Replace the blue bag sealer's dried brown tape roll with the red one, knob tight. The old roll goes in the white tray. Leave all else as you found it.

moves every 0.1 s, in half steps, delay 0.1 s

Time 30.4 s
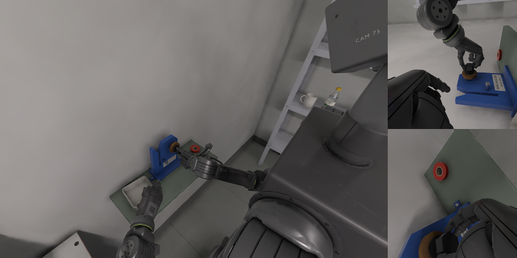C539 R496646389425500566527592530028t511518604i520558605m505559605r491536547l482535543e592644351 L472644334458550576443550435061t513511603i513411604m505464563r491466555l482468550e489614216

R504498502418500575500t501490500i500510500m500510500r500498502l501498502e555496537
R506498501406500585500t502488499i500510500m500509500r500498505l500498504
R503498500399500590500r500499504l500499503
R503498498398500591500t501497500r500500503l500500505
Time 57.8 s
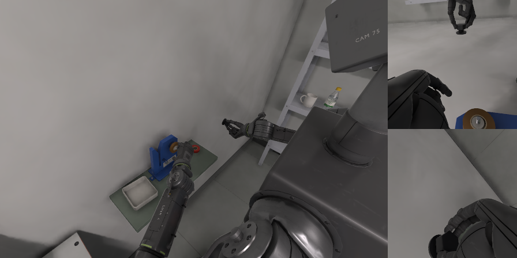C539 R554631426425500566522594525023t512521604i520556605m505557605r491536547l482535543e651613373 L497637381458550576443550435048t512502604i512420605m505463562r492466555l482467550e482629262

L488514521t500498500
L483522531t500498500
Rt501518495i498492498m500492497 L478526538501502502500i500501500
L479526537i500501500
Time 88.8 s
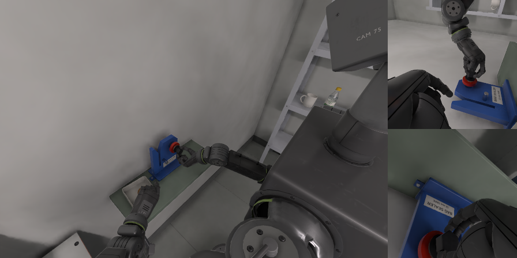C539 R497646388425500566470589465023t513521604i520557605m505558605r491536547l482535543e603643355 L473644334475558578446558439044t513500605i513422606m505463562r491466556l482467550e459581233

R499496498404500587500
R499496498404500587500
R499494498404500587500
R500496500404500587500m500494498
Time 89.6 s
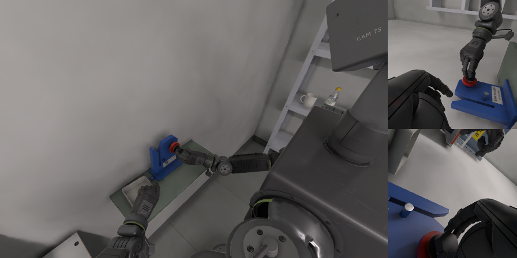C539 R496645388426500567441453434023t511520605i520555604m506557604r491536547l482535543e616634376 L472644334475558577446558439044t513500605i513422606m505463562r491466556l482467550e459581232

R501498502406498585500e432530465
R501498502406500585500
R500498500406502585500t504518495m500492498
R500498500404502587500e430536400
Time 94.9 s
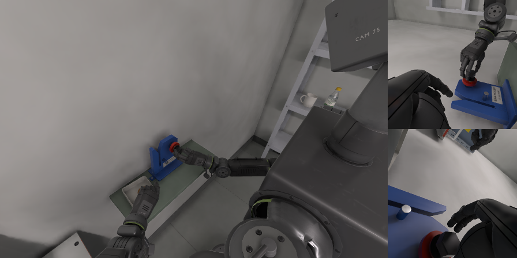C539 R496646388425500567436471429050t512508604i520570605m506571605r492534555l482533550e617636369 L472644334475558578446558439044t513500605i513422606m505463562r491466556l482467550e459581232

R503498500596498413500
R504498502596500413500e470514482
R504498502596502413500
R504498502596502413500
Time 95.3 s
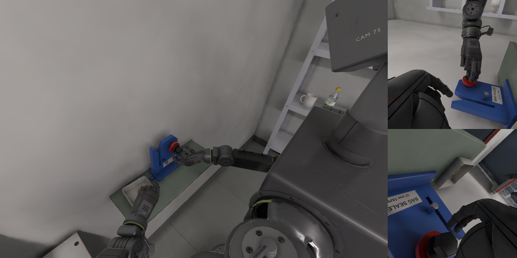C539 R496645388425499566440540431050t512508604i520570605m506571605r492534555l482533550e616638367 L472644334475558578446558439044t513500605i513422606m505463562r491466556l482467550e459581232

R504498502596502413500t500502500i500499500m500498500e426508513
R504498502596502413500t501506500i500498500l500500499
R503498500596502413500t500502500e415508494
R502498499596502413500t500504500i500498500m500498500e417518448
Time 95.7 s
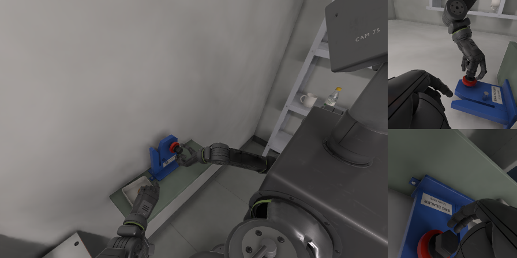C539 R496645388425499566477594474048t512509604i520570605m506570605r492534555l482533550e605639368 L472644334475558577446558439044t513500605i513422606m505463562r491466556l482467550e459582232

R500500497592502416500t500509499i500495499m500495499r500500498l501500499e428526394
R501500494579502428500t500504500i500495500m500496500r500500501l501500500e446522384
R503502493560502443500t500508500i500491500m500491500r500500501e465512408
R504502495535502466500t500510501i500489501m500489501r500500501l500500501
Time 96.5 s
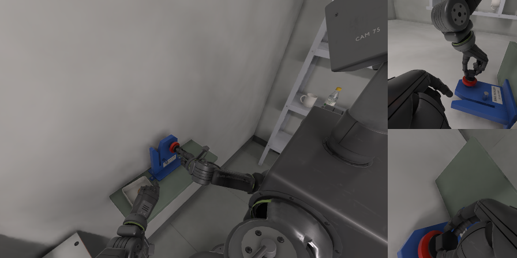C539 R497645388425501566540581544025t512521605i520558606m506559606r492534556l482533550e590643349 L472644334475558577446558439044t513500605i513422606m505463562r491466556l482467550e459581233

Rt502517495i499493498m499494498r500500497
Rt502517495i499490498m500491498l501500498
R504500499491500509500r500500498l501500498
R503500500474500523500t501516495r500500498
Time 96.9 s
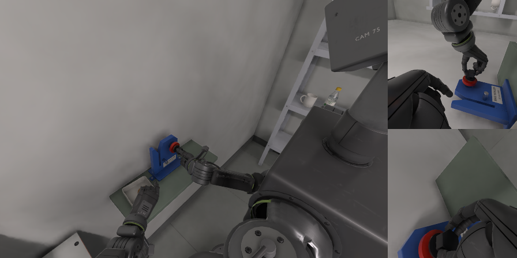C539 R496645388425500567539581544024t513523604i520559605m505559604r492534553l483533548e590643349 L472644334475558578446558439044t513500605i513422606m505463562r491466556l482467550e459581232

R502500499451500544500t501517495r500500498l500500498
R503500500428500565500r500500498l500500498e537502504
R503500500413500581500e556498549
R503500500404498587500r500500498l500500498e570492566
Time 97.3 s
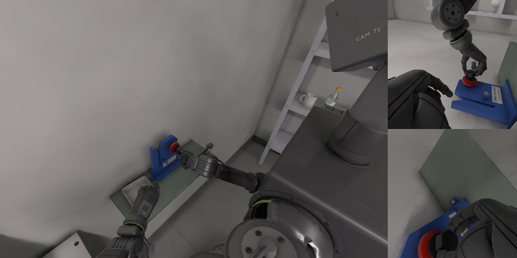C539 R496645388425500567519596520023t513522604i520558605m506558605r492534551l483533546e593644348 L472644334475558578446558439044t513500605i513422606m505463562r491466556l482467550e459581233

R502500499401498589500
R502498499401498589500
R502498499401500589500i499492498m500494498r500501498l500501499
R500498497401500589500
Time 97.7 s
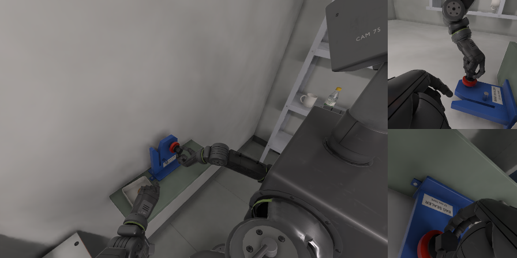C539 R496645388425500566461581456023t513521604i520557605m506557605r492533549l482533544e609642356 L472644334475558578446558439044t513500605i513422606m505463562r491466556l482467550e459581233

R500498497401498589500
R500498497401498589500
R502498499401500589500
R502502503402502586500t499520494i499495498m499496498r499501499l500501500
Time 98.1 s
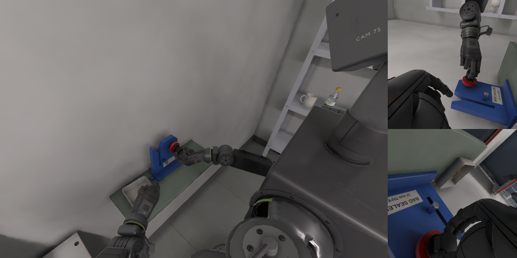C539 R496645388424500566436522426024t514520604i520555605m506556604r492534548l482534543e616639363 L473644335475558577446558439044t513500605i513422606m505463562r491466556l482467550e459581233

R502504503402502586500i499496499m499498499
R501504502403500588500t503521494
R502502499404500589500i499494499m500496499r500501500
R500500497404500589500t506518495e428530460
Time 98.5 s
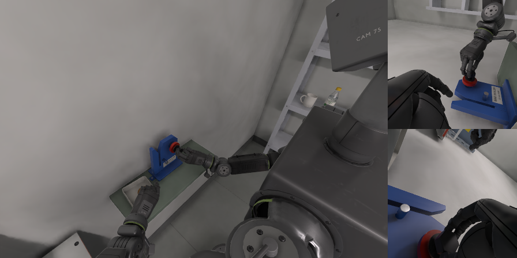C539 R496645388426501567444444439022t509522604i520556605m505557604r491535547l482535543e614634376 L472644334475558577446558439044t513500605i513422606m505463562r491466556l482467550e459581232

R498500497404500589500t506517495i499492498
R498498497404500589500
R498498497402500590500e426534405
R498498497401500589500e434528388
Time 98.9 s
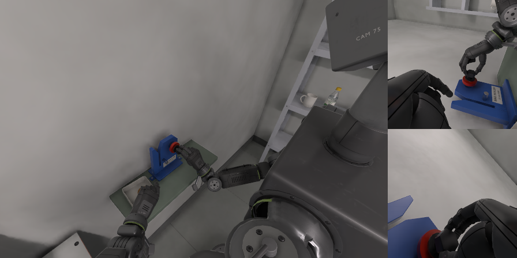C539 R497645389425500566489401489022t510523604i520557605m505556604r491536547l482535543e602639368 L472644334475558577446558439044t513500605i513422606m505463562r491466556l482467550e459581233

R499498496401502589500e440520379
R499498496403502588500t506518494e445510383
R499496498401502589500e453502416
R499496498401502589500e465498456
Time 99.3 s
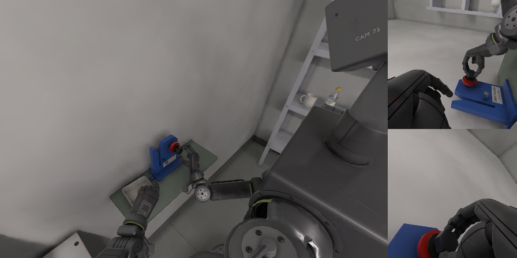C539 R497646388425500566541421546022t510522604i520557605m505556604r491536547l482535543e591644348 L472644334475558577446558439044t513500605i513422606m505463562r491466556l482467550e459581232

R499496498401500589500e475498488
R499496498403500588500e486498500
R502496499403500588500t507519494i498492498e494498502
R500496500401500589500e502500499
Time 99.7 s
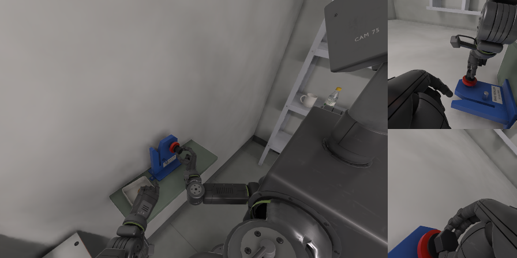C539 R496646388425500566566492575022t510522604i520556605m505556604r491536547l482535543e587643343 L472644334475558578446558439044t513500605i513422606m505463562r491466556l482467550e459581232

R500496500401500589500e509502496
R501496502401500589500e518504490
R503496500411500579500
R503496500428500565500e521502488
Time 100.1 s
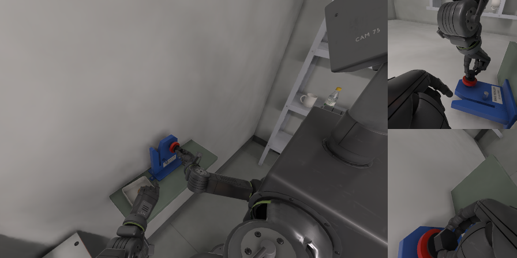C539 R496646388425501566549567555022t512522604i520557605m505556604r491536547l482535543e588644342 L472644334475558578446558439044t513500605i513422606m505463562r491466556l482467550e459582232

R504496502452500546500e517502503
R504496502476500524500
hold
hold
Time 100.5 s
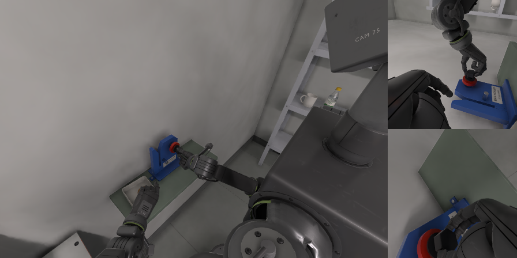C539 R496645388425501566524594526022t513523604i520558605m505556604r491536547l482535543e591644341 L472644334475558578446558439044t513500605i513422606m505463562r491466556l482467550e459582232

Rt504517494
hold
Rt502509498i499495499m500497499
R505498504507500495500t500500501i500499500m500499500
R505500504510500493500t500499500i500501500m500501500
R502500503511500492500t500499500i500502500m500502500
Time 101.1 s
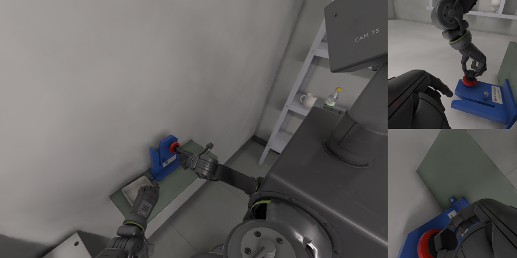C539 R496645388425501566523594525023t513522604i520558605m505557605r491536547l482535543e591644341 L472644334475558578446558439044t513500605i513422606m505463562r491466556l482467550e459582232

R502498503510498493500t501499499i500503500m500503500
R501498502509498491500t501498500i500503500m500503500
R503498500517500486500t501490500i500508500m500510500r500500501l500500501
R503498500530500474500t501487500i500510500m501514500r500498505l500498505e488498496
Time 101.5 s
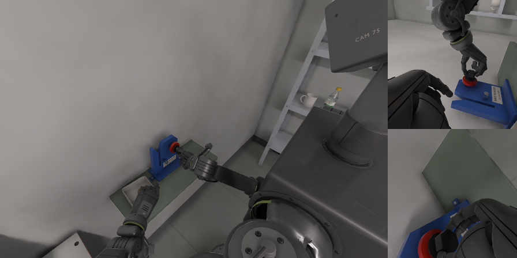C539 R496645388425500566527591531028t512520604i520561605m504560605r491536547l482535543e591644341 L472644334475558578446558439044t513500605i513422606m505463562r491466556l482467550e459582232

R503500500549500456500t500490500i500508500m501510500r500499504
R503500500570500436500m501504500l500499502e480496507
R503500500587500422500r500500502l501500501e478496510
R502498499595500416500l501500501e482498510
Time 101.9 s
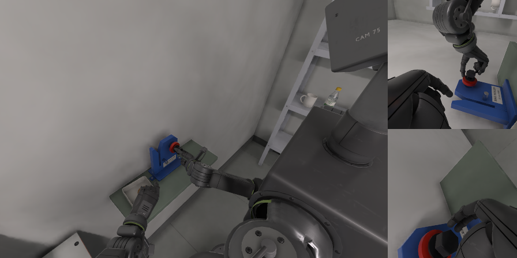C539 R496645388425501566548570553050t513509604i520570605m505572605r492535551l482533547e589644342 L472644334475558578446558439044t513500605i513422606m505463562r491466556l482467550e459581232

R502498499597500415500l501500503e489498505
R502496499597500415500r500500502l500500501e497500502
R503496500597500415500l500500502e504500495
R504498499597500415500r500500502e513502494
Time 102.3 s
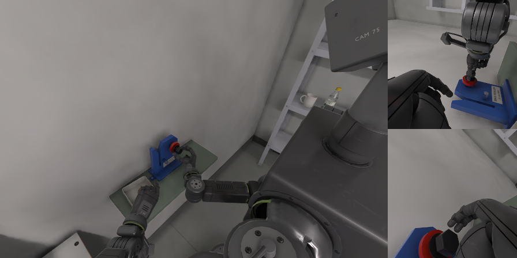C539 R496645388425501566566498575050t513508604i520571605m506571605r492534553l482533549e586643343 L472644334475558578446558439044t513500605i513422606m505463562r491466556l482467550e459581232

R503500498597500415500
R503502498596500413500
R503502500596498413500
R504500502595498416500
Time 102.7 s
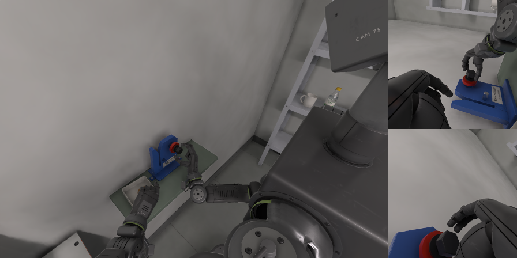C539 R496645388426500567545427551050t513508604i520571605m506571605r492534555l482533550e590644345 L472644334475558578446558439044t513500605i513422606m505463562r491466556l482467550e459581232

R504498502595498416500
R503498500597498415500
R503498500597498415500
R503498500597498415500
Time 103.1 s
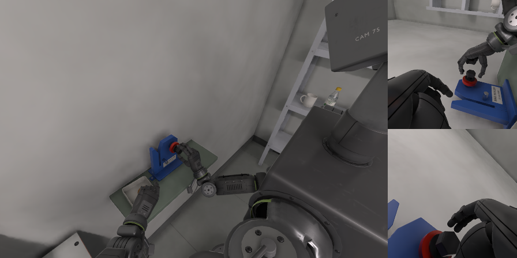C539 R496645388425500567489401489050t513508604i520571605m506571605r492534555l482533550e603642361 L472644334475558578446558439044t513500605i513422606m505463562r491466556l482467550e459581232

R503498500597498415500e571470563
R504498499596498413500
R504496499596498413500
R503496498596498413500
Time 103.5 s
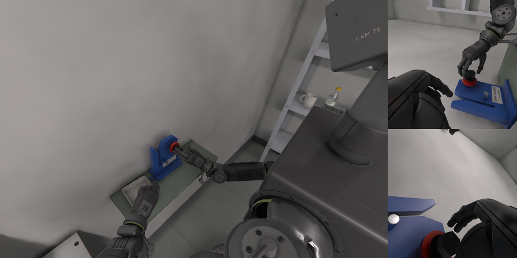C539 R496646388426500567450435444050t513508604i520571605m506571605r492534555l482533550e612638368 L472644334475558578446558439044t513500605i513422606m505463562r491466556l482467550e459581233

R503496498597498415500
R503496498597498415500
R503498500596500413500e482512481
R504498502596502413500
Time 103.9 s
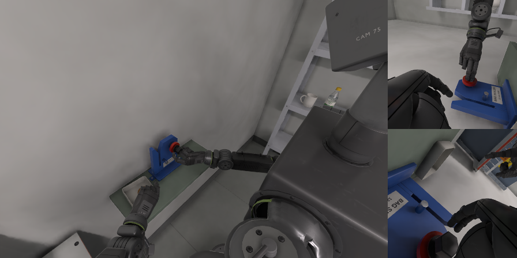C539 R496645388425499566434509425050t513508604i520571605m506571605r492534555l482533550e618637368 L472644334475558578446558439044t513500605i513422606m505463562r491466556l482467550e459581233

R504500502596502413500
R504498502596502413500e433508513
R504498502594502415500t500503500i500499500m500499500
R504498502593502413500t500510500i500496500m500496500r500500499l500500499e415506511
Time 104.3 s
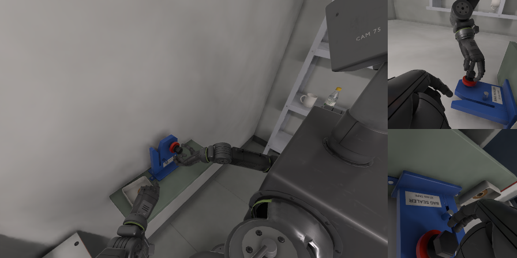C539 R496645388424499566459578454050t513508604i520571605m506571605r492534555l482533550e610638368 L472644334475558577446558439044t513500605i513422606m505463562r491466556l482467550e459581233

R503498500596502413500t500501501i500500499m500499501r500499500l501500500e414514475
R502498499596502413500t500506500i500497500m500497500l500500499e420526417
R502498496586502420500t500501500i500498500l500500501e436528381
R504502495569504435500t500507500i500492501m500492500e455520390
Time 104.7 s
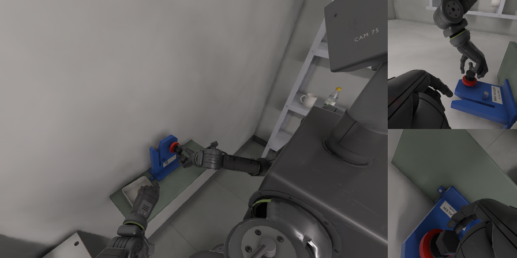C539 R496645389424499565508599511044t513512605i520569605m506569605r492534555l482533550e596641364 L472644334475558577446558439044t513500605i513422606m505463562r491466556l482467550e459582232

R504504495547502455500t500511500i500488500m500488500e472508425
R503504498526502477500t500511500i500488500m500488500
Rt500505500i500496500m500494500l500500499
Rt500504498i499496498m499498498
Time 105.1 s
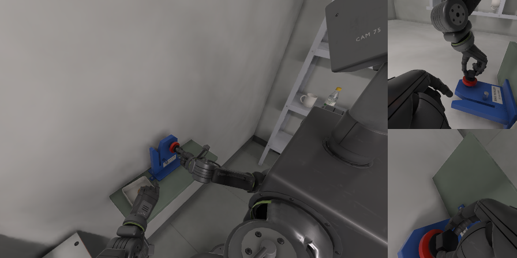C539 R496645388425500566537583542025t513522605i520559606m506560606r492533555l482533551e590643350 L472644334475558578446558439044t513500605i513422606m505463562r491466556l482467550e459581232

R500500500500500500500t501513496i499494498m499496498r500500498l501500498
Rt502518494i499491497m499494497l501500498
R502500499491500509500r500500497
R502500499474500523500t501518494i499489497m500491497l501500498
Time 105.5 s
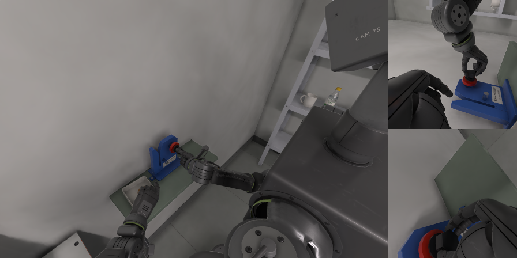C539 R496645388425500566538582543024t513522604i520559605m505559605r492533554l482533549e590643349 L472644334475558578446558439044t513500605i513422606m505463562r491466556l482467550e459581233

R503500500451500544500i499489498r500500498l501500498
R503500500428500565500r500500498e538502505
R503498500413500581500i499490498m500492498r500500498l500500498e557496550
R503498500404498587500e570492568
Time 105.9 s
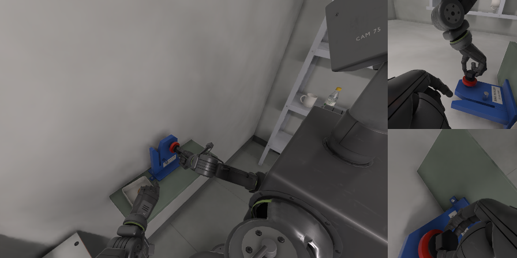C539 R496645388425500567517597519023t513522604i520558605m505558605r492533551l483533547e593644348 L472644334475558578446558439044t513500605i513422606m505463562r491466556l482467550e459581233

R502500499402498586500t501519494r500500498l500500498
R502500499402498586500
R500500497401498589500
R500498497401500589500
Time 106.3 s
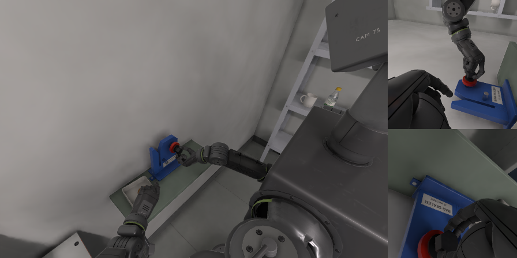C539 R496645388425500566466586461023t512521604i520557605m506557605r492533549l482533545e605642357 L472644334475558577446558439044t513500605i513422606m505463562r491466556l482467550e459582232

R500498497401500589500i498492498m499494498r500501499l500501499
R500498497403500588500
R502498499403500588500
R501502502403502588500
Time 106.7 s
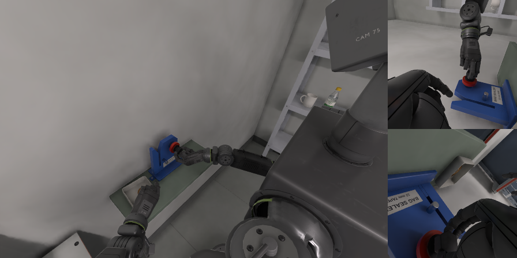C539 R496645388425500566436521426023t513520604i520555605m505556605r492534548l482534544e616639363 L473644335475558577446558439044t513500605i513422606m505463562r491466556l482467550e459582233

R502504503403502588500i500495498m500499499r499501499l500501499
R501504502403500588500t505521494
R502502499404498589500i499493498m500497499e436518489
R499502496404498589500r500501499
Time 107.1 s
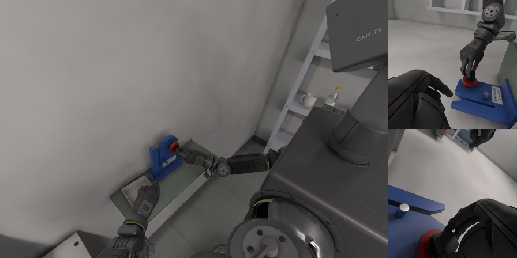C539 R496645389426501567445443439021t509522604i520557605m505556604r491535547l482535543e613634376 L472644334475558577446558439044t513500605i513422606m505463562r491466556l482467550e459582232

R498500497404500589500i498491498m500495499
R497500495403500588500
R497498495403502588500e427532407
R497498495403502588500e433526391
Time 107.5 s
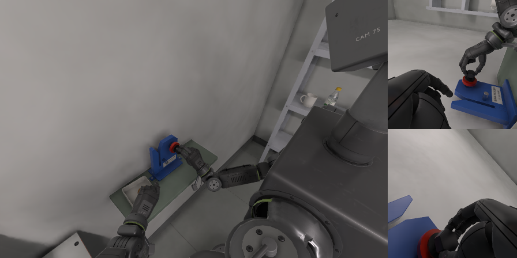C539 R496645389425500566490401490021t510523604i520557605m505556604r492535547l482535543e601640367 L472644334475558577446558439044t513500605i513422606m505463562r491466556l482467550e459581232

R497498495403502588500t506518495r500501500e438518380
R498498497403500588500
R498496497403500588500t507519494e454502417
R498496497403502588500e464498459
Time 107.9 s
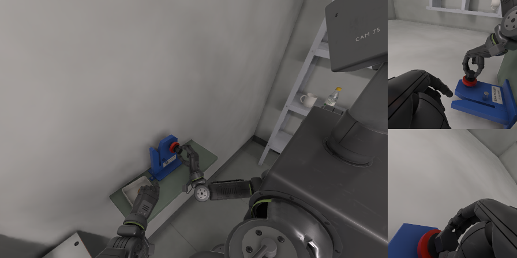C539 R496646389425500566546428553021t510522604i520557605m505556604r492536547l482535543e589644345 L472644334475558578446558439044t513500605i513422606m505463562r491466556l482467550e459581232

R499496498401502589500e474498484
R499496498401500589500e484498499
R499494498401500589500e494498499
R500494500403500588500e502500499
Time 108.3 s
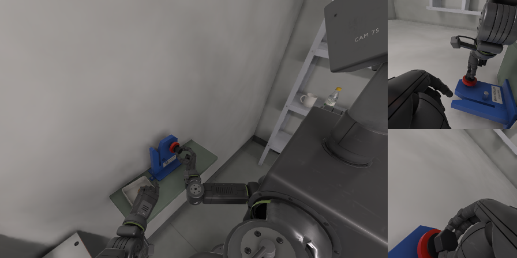C539 R496646388425500566566492575021t511522604i520557605m505555604r492536547l482535543e587643343 L472644334475558578446558439044t513500605i513422606m505463562r491466556l482467550e459582232

R500494500403500588500e509502496
R500496500403500588500e518502490
R501496502413500581500
R501494502428500568500t506519494i499490497m501497499e521502488
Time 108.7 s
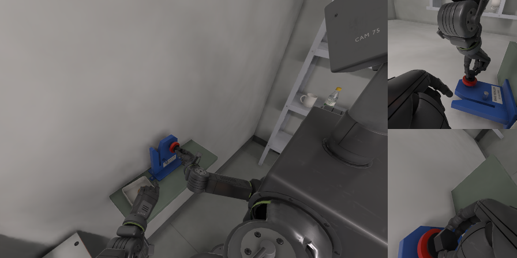C539 R496646388425501566550567555021t512522604i520557605m505555604r492536547l482535543e588644342 L472644334475558578446558439044t513500605i513422606m505463562r491466556l482467550e459582232

R504496502452500546500e516502501
R502496503474500523500
R504496502491500509500
hold
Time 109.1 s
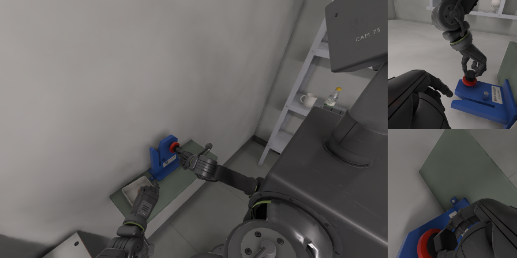C539 R496646388425501567524594526021t512522604i520557605m505556604r492536547l482535543e591644341 L472644334475558578446558439044t513500605i513422606m505463562r491466556l482467550e459582233

hold
R503498500500500500500
hold
hold
